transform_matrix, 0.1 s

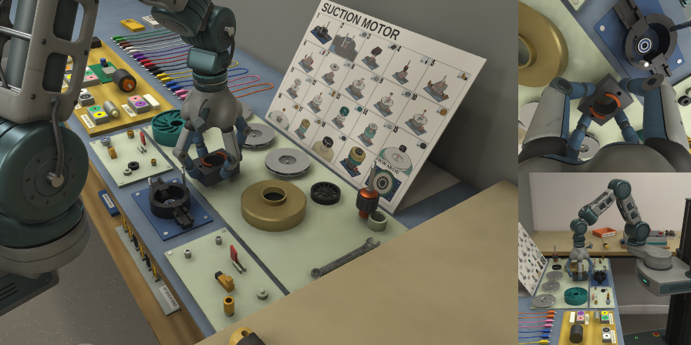R 488 -63 847, 0 0 -100, 11 99 0, 52, tips 0 -34 157, 45 0 157, 0 36 157, -46 0 157. Base. Camera 22 -642 1349, 58 57 -58, 71 -71 1
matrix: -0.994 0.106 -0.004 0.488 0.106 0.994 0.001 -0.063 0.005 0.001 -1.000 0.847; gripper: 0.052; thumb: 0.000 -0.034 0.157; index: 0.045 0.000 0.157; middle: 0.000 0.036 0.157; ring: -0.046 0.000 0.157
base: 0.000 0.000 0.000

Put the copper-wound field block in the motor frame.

matrix: -0.993 0.115 0.003 0.483 0.115 0.993 -0.003 -0.063 -0.003 -0.003 -1.000 0.875; gripper: 0.037; thumb: 0.000 -0.014 0.149; index: 0.015 0.000 0.146; middle: 0.000 0.006 0.143; ring: -0.014 0.000 0.147
